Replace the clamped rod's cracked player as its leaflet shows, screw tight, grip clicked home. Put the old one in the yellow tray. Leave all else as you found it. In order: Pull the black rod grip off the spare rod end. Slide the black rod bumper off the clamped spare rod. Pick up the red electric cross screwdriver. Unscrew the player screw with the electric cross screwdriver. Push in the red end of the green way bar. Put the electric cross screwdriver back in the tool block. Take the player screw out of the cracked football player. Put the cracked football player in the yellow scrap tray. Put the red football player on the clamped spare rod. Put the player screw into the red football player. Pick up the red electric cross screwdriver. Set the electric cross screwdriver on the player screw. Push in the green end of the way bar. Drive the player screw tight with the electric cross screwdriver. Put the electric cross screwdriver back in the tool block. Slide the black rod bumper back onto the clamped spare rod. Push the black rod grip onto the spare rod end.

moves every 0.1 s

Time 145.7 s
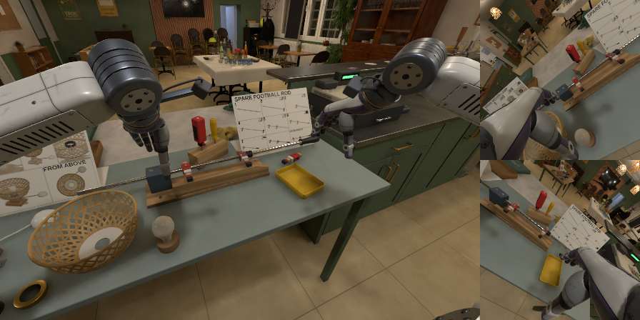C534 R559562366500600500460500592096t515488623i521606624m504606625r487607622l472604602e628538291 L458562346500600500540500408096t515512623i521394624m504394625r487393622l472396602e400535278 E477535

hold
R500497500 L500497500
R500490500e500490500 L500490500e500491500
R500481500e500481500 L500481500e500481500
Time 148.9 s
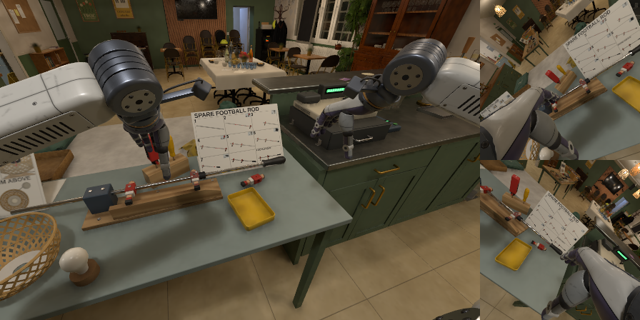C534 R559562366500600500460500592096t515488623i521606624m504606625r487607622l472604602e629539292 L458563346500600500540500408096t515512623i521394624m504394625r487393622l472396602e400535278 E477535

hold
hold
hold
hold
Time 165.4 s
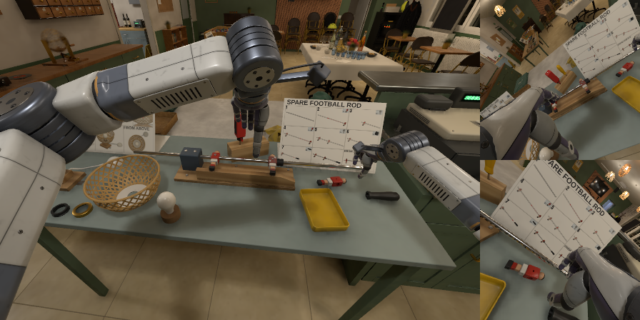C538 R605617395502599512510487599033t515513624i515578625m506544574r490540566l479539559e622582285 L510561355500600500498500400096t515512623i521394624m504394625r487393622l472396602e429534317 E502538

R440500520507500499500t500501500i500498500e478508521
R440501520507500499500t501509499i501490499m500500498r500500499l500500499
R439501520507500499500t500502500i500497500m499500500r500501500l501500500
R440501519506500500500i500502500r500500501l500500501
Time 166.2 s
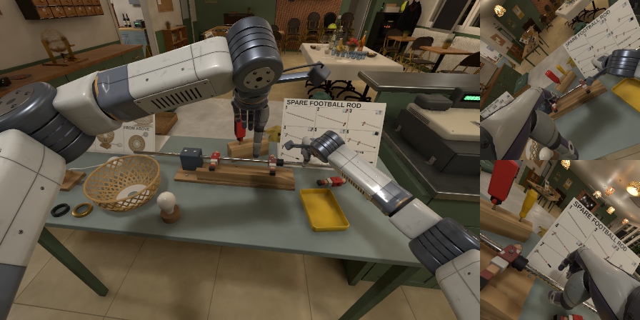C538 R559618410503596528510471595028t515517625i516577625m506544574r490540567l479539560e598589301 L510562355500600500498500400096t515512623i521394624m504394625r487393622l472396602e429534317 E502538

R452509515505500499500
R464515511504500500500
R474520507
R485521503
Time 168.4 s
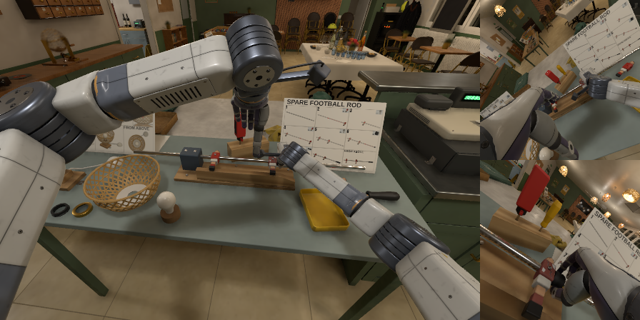C538 R541627415503594534510466594015t515525624i515567626m506544574r490540566l479539560e584593306 L510561355500600500498500400096t515512623i521394624m504394625r487393622l472396602e429534317 E502538

Rt502515496i502486496l501500497
R503500500m500500497r500500497
R508500499t501515496i502486496m500500497r500500497l501501497
R517500498m500500497r500500497
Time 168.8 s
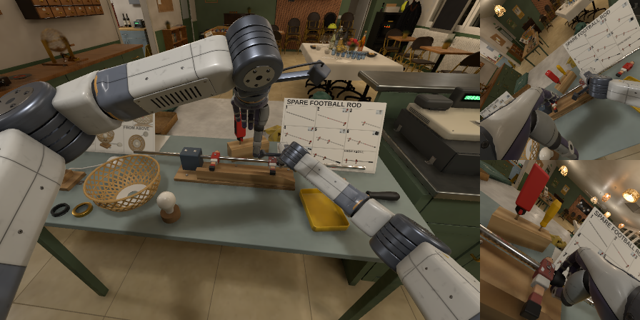C538 R542627415503594534510466594013t515527624i516566625m506544570r490540563l479539556e585593305 L510561355500600500498500400096t515512623i521394624m504394625r487393622l472396602e429534317 E502538

R529500497m500500497r500500497l500500498
R541500496m500500497r500500497l500500498e529496488
R551500494
R557499494m500500497r500501497l500501498
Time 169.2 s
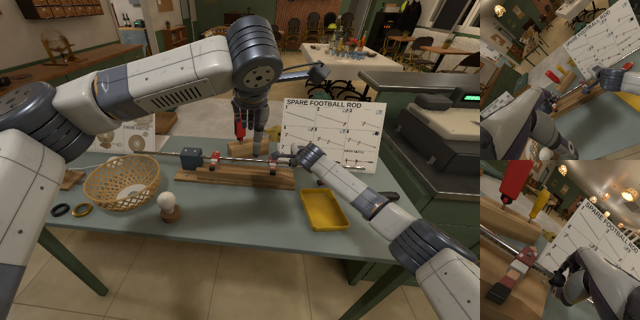C538 R556627413503594534510466594013t515527624i515566625m507544566r491540559l479540553e594592302 L510561355500600500498500400096t515512623i521394624m504394625r487393622l472396602e429534317 E502538

R559500493
R560500493
R560500493m500501498r499501499l500501499
R560500494e529488483
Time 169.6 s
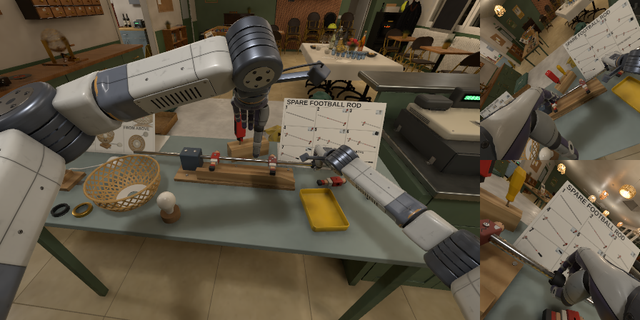C538 R579627411503594533510466594013t515527624i515566625m507544564r490541557l479541552e607591295 L510561355500600500498500400096t515512623i521394624m504394625r487393622l472396602e429534317 E502538

R559500494
R560499493r500501499
R560500493
R560500493
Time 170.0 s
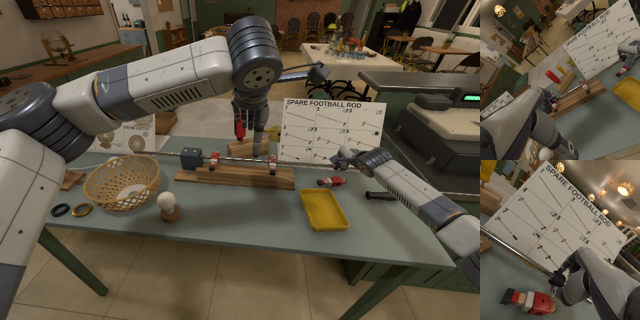C538 R602627409503594533510466594013t515527624i515566625m507545563r490542556l478541551e616586289 L510561355500600500498500400096t515512623i521394624m504394625r487393622l472396602e429534317 E502538

R560500494
R557500494
R551500494
R540500496
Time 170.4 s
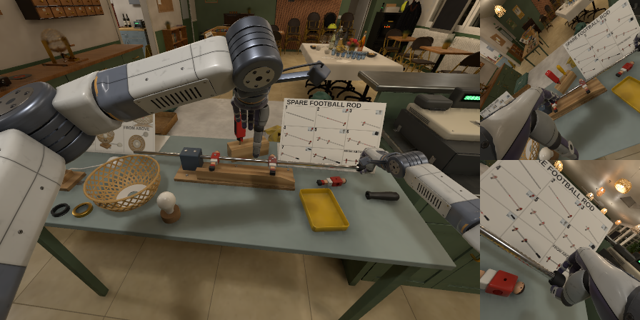C538 R623627407503594533510466594013t515527624i515566625m507545563r490542556l478541551e620583286 L510561355500600500498500400096t515512623i521394624m504394625r487393622l472396602e429534317 E502538

R528499497
R516500498
R507500499
hold
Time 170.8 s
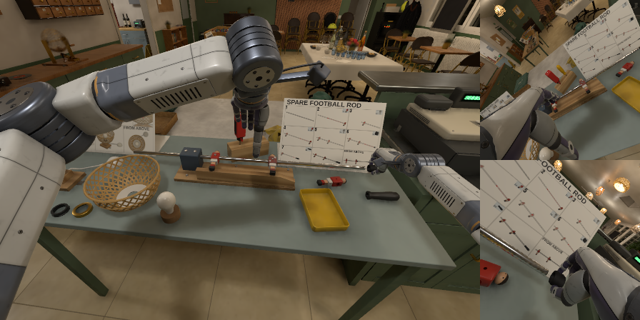C538 R631627406503594534510466594013t515527624i515566625m507545563r490542556l478541551e621582286 L510561355500600500498500400096t515512623i521394624m504394625r487393622l472396602e429534317 E502538

hold
hold
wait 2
R498500491e509497489
R496500480
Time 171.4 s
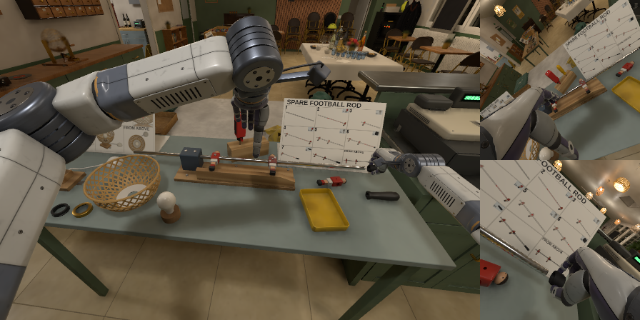C538 R631627406503594534510466594013t515527624i515566625m507545563r490542556l478541551e622582285 L510561355500600500498500400096t515512623i521394624m504394625r487393622l472396602e429534317 E502538

R492501466498500500500
R486501458495499501500
R477503454492499501500
R469505453488499502500
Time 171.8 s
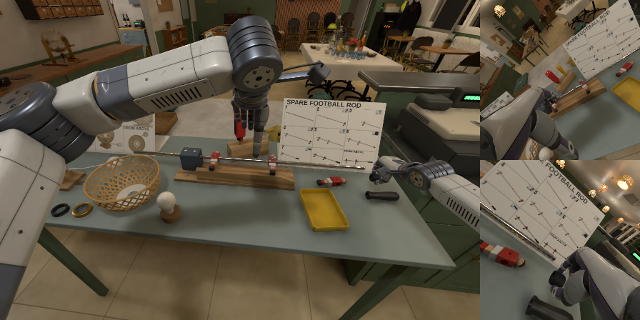C538 R626627391503596529509471595013t515527624i515566625m507545563r490542556l478541551e631580272 L510561355500600500498500400096t515512623i521394624m504394625r487393622l472396602e429534317 E502538

R464508456486500502500
R465511459485500502500
R471518467488500502500
R479524476491500502500
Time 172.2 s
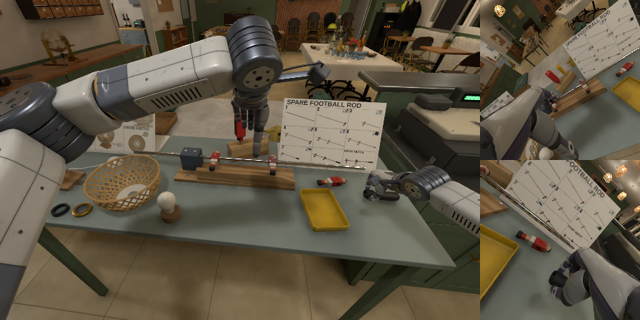C538 R614632374501599513510487599013t515527624i515566625m507545563r490542556l478541551e635578265 L510561355500600500498500400096t515512623i521394624m504394625r487393622l472396602e429534317 E502538

R488528487494500501500
R494526494
R499519499
R500511500t500511497i502489497r500501500
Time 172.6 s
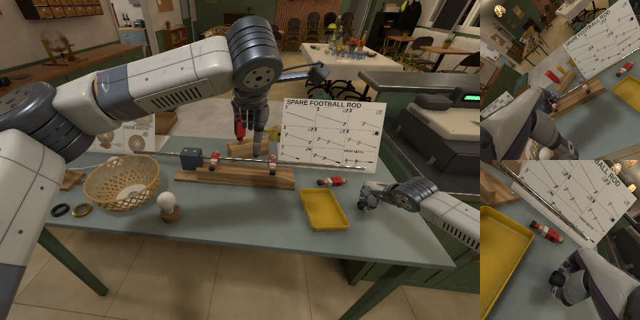C538 R611640371500600507510493599013t515527624i515566625m507545563r490542556l478541551e634581265 L510561355500600500498500400096t515512623i521394624m504394625r487393622l472396602e429534317 E502538

Rt500504499i501496499
Rt500499500i500501500r500499500
Rt501497500i500503500r500499500
R500501500t501495500i500505500
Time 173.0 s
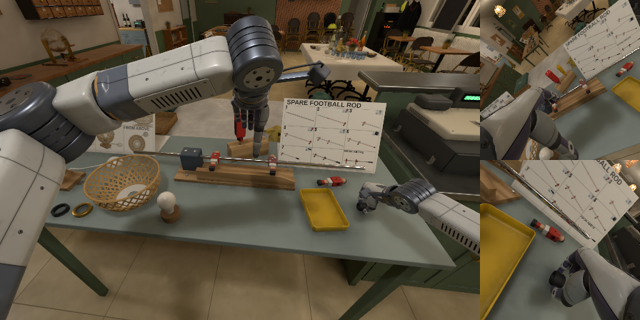C538 R611642371500600507510493599016t515525624i515568625m507545563r490542556l478541551e634581265 L510561355500600500498500400096t515512623i521394624m504394625r487393622l472396602e429534317 E502538

Rt500491500i500509500m500499505r500500503l500499501
Rt500493500i500507500m500498507r500499504l500498505
Rm500499509r500499507l500499504
Rl500499503
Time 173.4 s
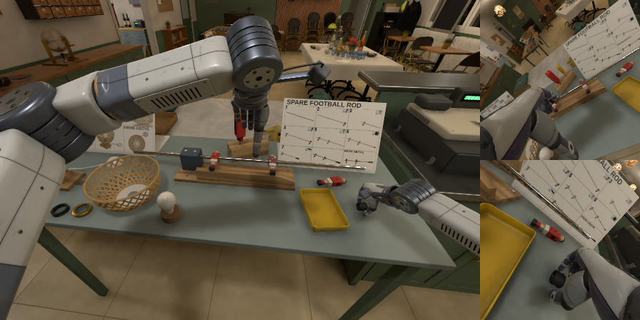C538 R611642371500600507510493599027t515518624i515576625m507543570r490541561l478540555e634582265 L510561355500600500498500400096t515512623i521394624m504394625r487393622l472396602e429534317 E502538

Rm500501504r500500504l500500502
hold
Rr500500502l501500502
hold
Rl500500502
Rl500500502
hold
R500497500
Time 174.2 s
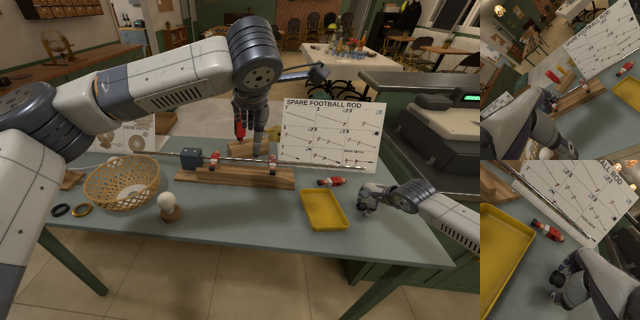C538 R611642371500600507510493599028t515517624i515576625m507544574r490541566l478539559e634581265 L510561355500600500498500400096t515512623i521394624m504394625r487393622l472396602e429534317 E502538

R500492500e502494500
R499482500e504489499
R498471500500499501500
R494462502500499502500
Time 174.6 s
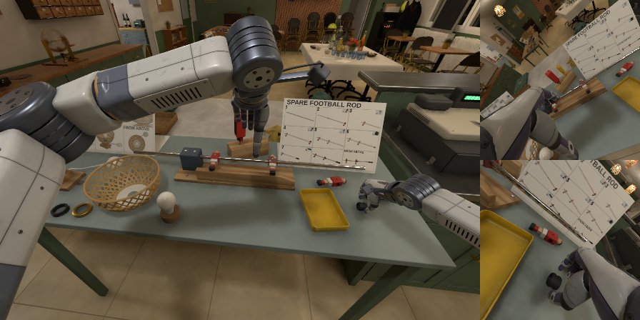C538 R610636371500600508509492599028t515517624i515576625m507544574r490541566l478539560e635578265 L510561355500600500498500400096t515512623i521394624m504394625r487393622l472396602e429534317 E502538

R488457504499500505500
R478458506499500508500
R469461509499500511500
R461466511499499513500
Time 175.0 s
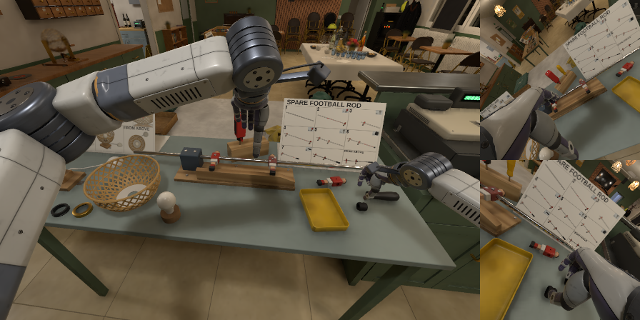C538 R603621373491599507510494599028t515517624i515577625m507544574r490541566l478539560e635575267 L510561355500600500498500400096t515512623i521394624m504394625r487393622l472396602e429534317 E502538

R456468513498499515500
R458472513498499514500
R462476511499500513500
R470481509499500510500
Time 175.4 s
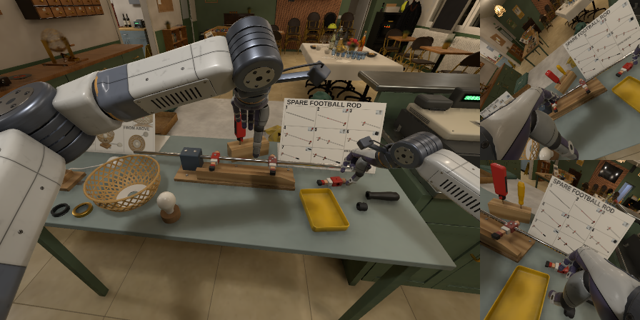C538 R586609377473596504510498600028t515517624i515577625m507544574r490541566l478539560e631576275 L510561355500600500498500400096t515512623i521394624m504394625r487393622l472396602e429534317 E502538

R479486506499500508500
R489492504
R496497501500500502500
hold
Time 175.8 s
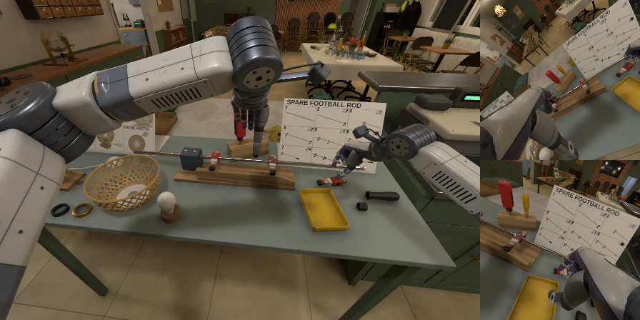C538 R580605378466594503510500600028t515517624i515577625m507544574r490541566l478539560e628577278 L510561355500600500498500400096t515512623i521394624m504394625r487393622l472396602e429534317 E502538

hold
hold
R499501500 L499500500
R498501501 L498500500 B500500499
R496500502500499500500 L497500500500499500500 B500500497
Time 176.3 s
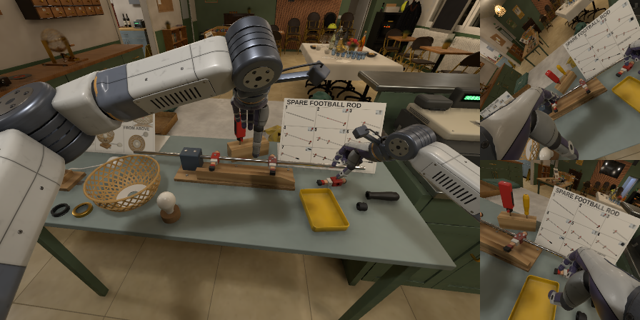C538 R580605378466594503509500600028t515517624i515577625m507544574r490541566l478539560e628577278 L510561355500600500498500400096t515512623i521394624m504394625r487393622l472396602e429534317 E502538

R495500503 L496500500 B500500495
R494500504500498500500 L495500500500499500500 B500500494
R492500504 L493500500500499500500 B500500493
R490500505500498500500 L491500500500498500500 B500501492
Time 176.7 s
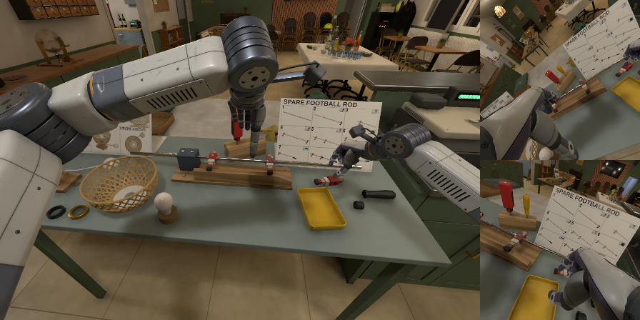C538 R578606380466594503507500600028t515517624i515577625m507544574r490541566l478539560e627577280 L508561355500600500500500400096t515512623i521394624m504394625r487393622l472396602e428534317 E502538

R487500506500498500500 L489500501500497500500 B500501490
R485500507500497500500e493500510 L488500501500497500500 B500501488
R484500507500497500500e493498511 L487500501500497500500 B500500487
R484500508500497500500 L487500500500497500500 B500500485
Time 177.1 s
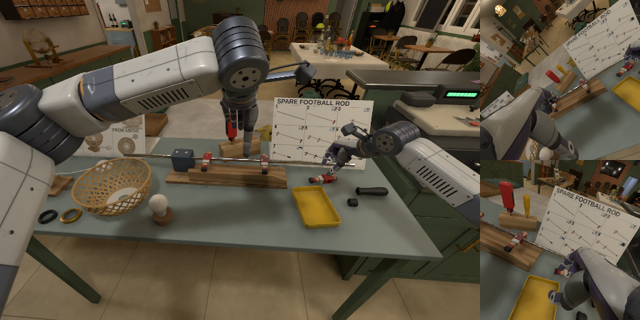C538 R572606382466594501504500600028t515517624i515577625m507544574r490541566l478539560e625577284 L504561355500600500503500400096t515512623i521394624m504394625r487393622l472396602e425535316 E502538

R482500508500497500500 L485500500500497500500 B500500484
R480500509500497500500 L484500500500497500500 B500501483
R478500509500496500500 L481500500500496500500 B500501482
R476499510500496500500 L481500499500496500500 B500501481
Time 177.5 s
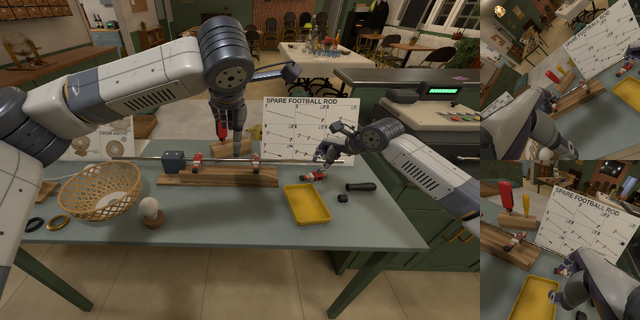C538 R565605385466594500500500600028t515517624i515577625m507544574r490541566l478539560e620578289 L497561355500600500508500400096t515512623i521394624m504394625r487393622l472396602e420535315 E502538

R476500510500496500500 L480500499500495500500 B500501480
R475500510500495500500 L480500499500495500500 B500501479
R473501509500495500500 L478500499500495500500 B500501478
R471500509500495500500 L477500498500496500500e484499493 B500501478
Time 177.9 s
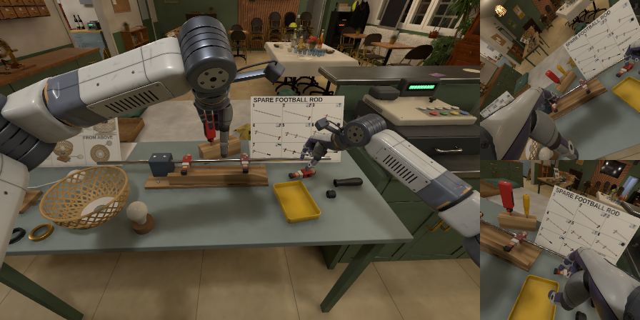C538 R556605388466594498494500600028t515517624i515577625m507544574r490541566l478539560e614579294 L491561354500600501513500401096t515512623i521394624m504394625r487393622l472396602e415536314 E502538

R470500509500495500500 L477500497500495500500e483498492 B500501477
R469499509501495500500 L476500497500495500500 B500501476
R469500509500495500500 L476500496499495500500 B500500475
R469500509500495500500 L476500496499495501500 B500500475
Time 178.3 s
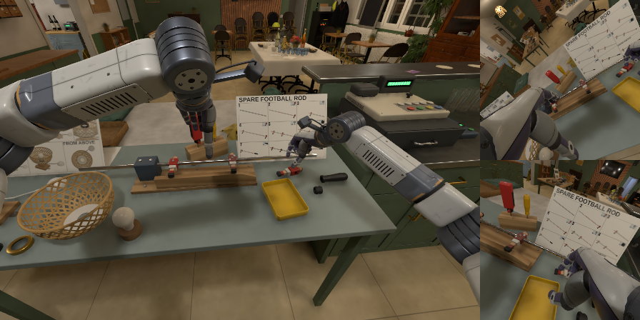C538 R543605392466594496487500599028t515517624i515577625m507544574r490541566l478539560e606579301 L481561353500600500520500402096t515512623i521394624m504394625r487393622l472396602e407536310 E502538

R468500508500494500500 L475500496500494501500 B500501474
R467500507501494500500 L475500496500494500500 B500501474
R465500507500494500500 L473500495500494500500 B500501474
R465500507500495500500 L474500494500494500500 B500501474
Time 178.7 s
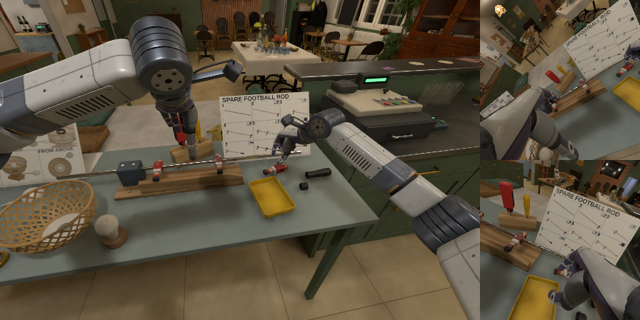C538 R531605394467594493479500598028t515517624i515577625m507544574r490541566l478539560e597579306 L471561351500600500528500404096t515512623i521394624m504394625r487393622l472396602e401537306 E502538

R466500506500495500500e476495514 L475500494500494500500 B500501473
R466500505500494500500e477494512 L475500493500494500500 B500501473
R466500504500494500500 L475500493500495500500 B500501474
R466500504500495500500 L476500492500495500500 B499501474
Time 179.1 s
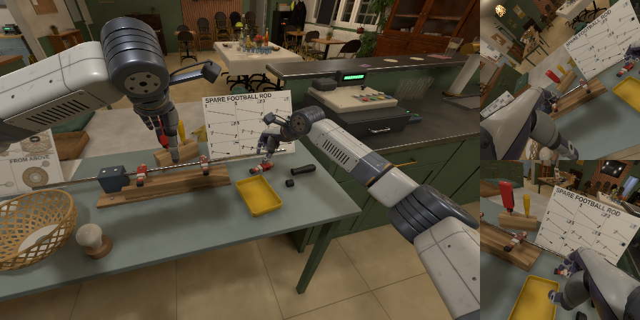C538 R518606396467594490472500596028t515517624i515577625m507544574r490541566l478539560e588577311 L461561348500600501535500406096t515512623i521394624m504394625r487393622l472396602e394538301 E502538

R465500503501495500500 L475500492500495500500 B499501474
R467499502501495500500 L476500491500494500500 B500501475
R468500502500494500500 L477500492499494500500e485500486 B500501476
R468500503500495500500 L477501492499495500500e485500485 B500501475
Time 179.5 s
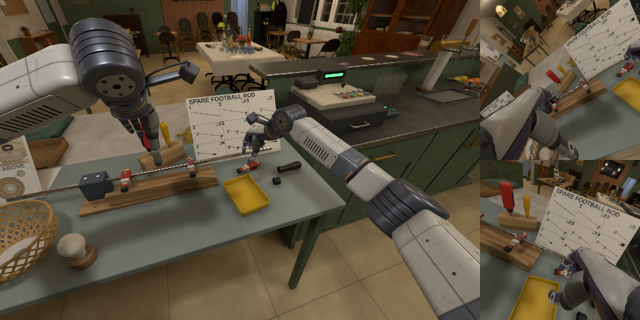C538 R505605397468594489465500594028t515517624i515577625m507544574r490541566l478539560e578576314 L452561345500600500542500409096t515512623i521394624m504394625r487393622l472396602e388540296 E502538

R468500501500495500500 L478500491500495501500e485500485 B500501476
R470499500500495500500 L479500491500495501500 B500500477
R471500499500495500500 L480500491500495500500 B499500478
R473500499500496500500 L481499491500495500500 B499501479
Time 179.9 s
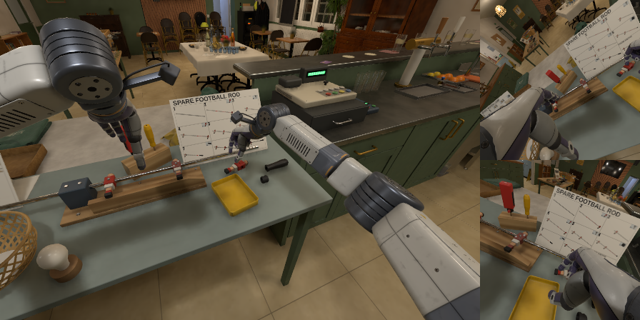C538 R493605397469594486459500591028t515517624i515577625m507544574r490541566l478539560e568574316 L444561342500600500548500412096t515512623i521394624m504394625r487393622l472396602e383540290 E502538

R473500499500496500500 L482500491500496500500 B500501480
R473500499500496500500 L482500492500496500500 B500501481
R475501499500496500500 L483501493500496500500 B500500481
R478500498500496500500 L486500492500496500500 B500500482
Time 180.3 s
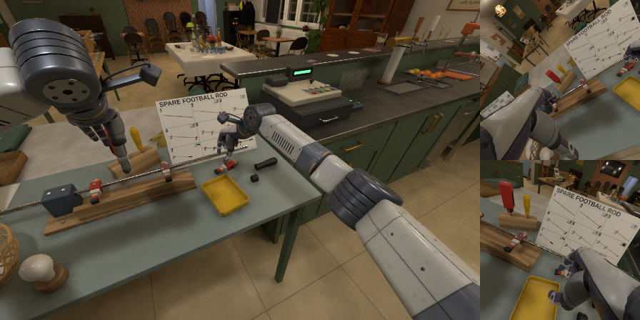C538 R484606396470594484454500589028t515517624i515577625m507544574r490541566l478539560e559573317 L437561338500600500553500415096t515512623i521394624m504394625r487393622l472396602e379541285 E502538

R480499498500496500500 L487499492500497500500 B500500484
R481500498500497500500 L488499493500497500500 B500501486
R482500498500497500500 L488500494500497500500 B500501487
R483500498 L488501494500497500500 B499500488
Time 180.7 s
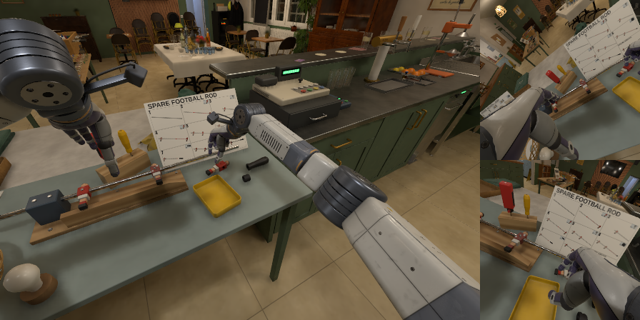C538 R476605395470594483450500587028t515517624i515577625m507544574r490541566l478539560e552571317 L433561335500600501556500417096t515512623i521394624m504394625r487393622l472396602e376542282 E502538

R486500499501498500500 L490500494 B499500489
R489500498501498500500 L494499494500498500500 B500500491
R491500499 L494500496 B500500492
R491500499500499500500 L494501498499498500500 B500500494
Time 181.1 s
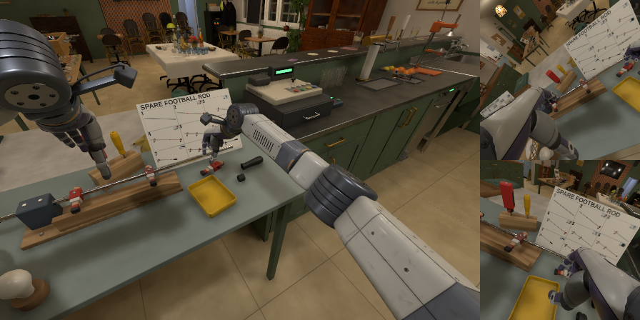C538 R471605394471594483448499585028t515517624i515577625m507544574r490541566l478539560e547570317 L429561333500600501559500419096t515512623i521394624m504394625r487393622l472396602e374542279 E502538

R493500499500499500500 L495501498 B500501495
R495500499
L499500499 B500500498
hold
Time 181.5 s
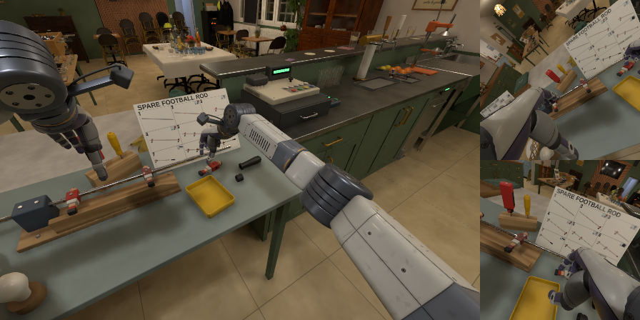C538 R469605394471594482447499585028t515517624i515577625m507544574r490541566l478539560e546570317 L428561333500600500559500419096t515512623i521394624m504394625r487393622l472396602e373543278 E502538

hold
L500500500
hold
hold
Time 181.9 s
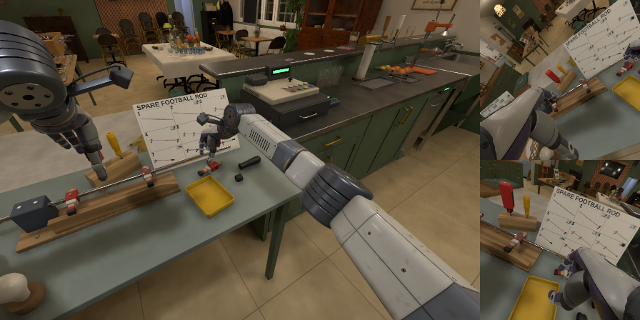C538 R469605394471594482447499585028t515517624i515577625m507544574r490541566l478539560e546570317 L428561333500600500559500419096t515512623i521394624m504394625r487393622l472396602e373543278 E502538

hold
hold
L494502507500499500500t500494501i500506501m500507500r500507500l500505503e498498496
L486503515500498500500t500489501i500512501m500512500r500512500l500509505e497496493
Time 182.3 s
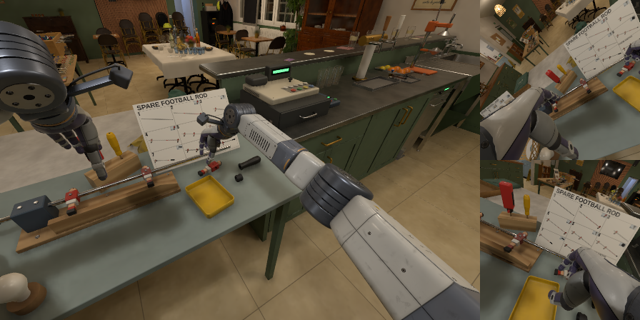C538 R469605394471594482447499585028t515517624i515577625m507544574r490541566l478539560e545570317 L427562334500600500560500420095t515509624i521399625m504398625r488397622l472398604e373543277 E502538

L475506525500496500500t500488501i500514501m500512500r500512500l500509504e496499492
L469508532500495500500t500489500i500510500m500511500r500511500l501509504
L463510539500493500500t500489501i500504501m500503500r500506500l501505502
L459510543501492500500t500496500i500502500m500504500r500504500
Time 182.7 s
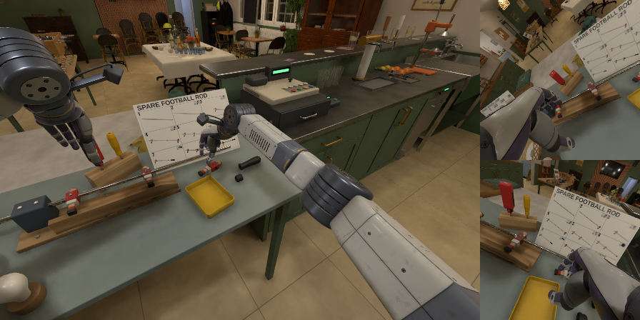C538 R469606394471594483447499585028t515517624i515577625m507544574r490541566l478539560e546570317 L415565346500600499565499424069t515494625i521410626m504409625r488410622l473408608e372543275 E502538

L457510545501492500500t500488500i500506500m500503500
L457510545501493500500t501477497i500513499m500507499
L457511545501493501500t500498500i500500499m500502500
L458511545501493501500t500511500i500495500m500499500
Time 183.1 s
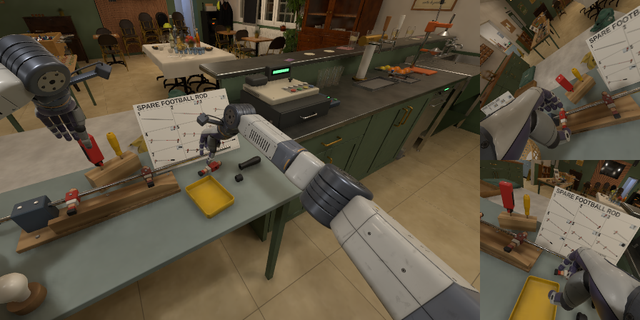C538 R469606394471594483447499585028t515517624i515577625m507544574r490541566l478539560e546570317 L398569363500600499572499431052t516482624i521417625m504414625r488411622l473409609e373546278 E502538

L457511545501492501500e511500518
L458510545501492500500e513498519
L457510545501493500500e517501525
L458511546501493500500e521502528
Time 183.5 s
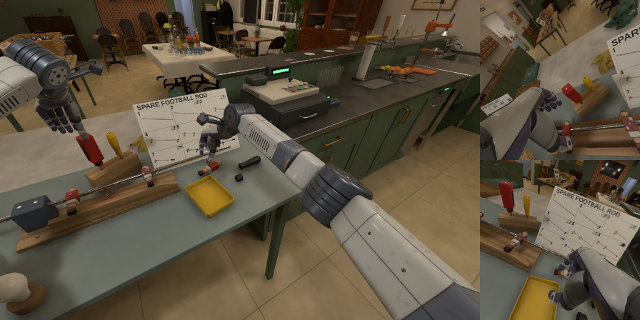C538 R469605394471594483447499585028t515517624i515577625m507544574r490541566l478539560e546570317 L381572380501600499579499438068t515495624i521412626m504412625r488411622l473409609e378545285 E502538

L458513546501493501500
L461513546501493501500
L466515541501495501500
L473515536501497501500
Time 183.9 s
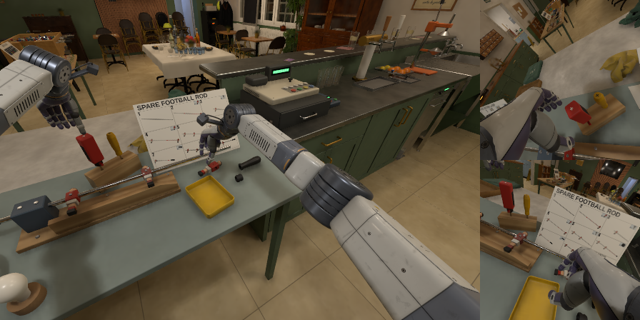C538 R469606394471594483447499585028t515517624i515577625m507544574r490541566l478539560e546570317 L367578396501600499583499445068t515495624i521412626m504412625r488411622l473409609e389546298 E502538

L481513526501498501500
L489510517
L495506509
hold
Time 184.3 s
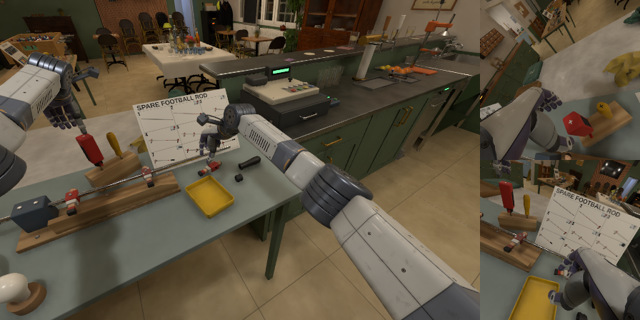C538 R469606394471594482447499585028t515517624i515577625m507544574r490541566l478539560e545570317 L362581401500600500584499446068t515495624i521412626m504412625r488411622l473409609e400546307 E502538

hold
hold
hold
L501506500
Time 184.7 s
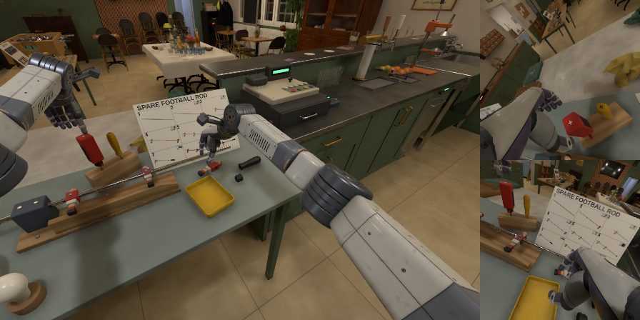C538 R469606394471594482447499585028t515517624i515577625m507544574r490541566l478539560e546570317 L362581402500600500584500446068t515495624i521412626m504412625r488411622l473409609e401546307 E502538

L501512500500499500500
L501523501
L501531502500499500500
L501536501500499500500
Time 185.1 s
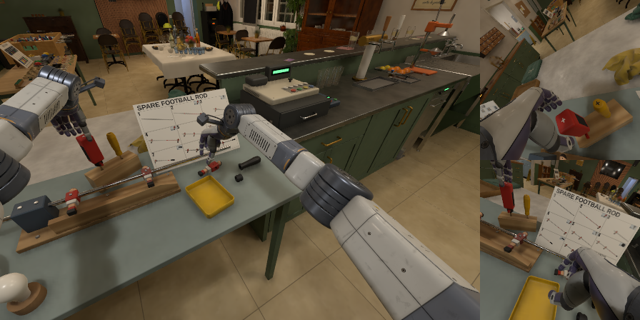C538 R469606394471594483447499585028t515517624i515577625m507544574r490541566l478539560e546570317 L363590402500600500585500447068t515495624i521412626m504412625r488411622l473409609e400550307 E502538

L500535500
L500527500
L500518500
L500508500
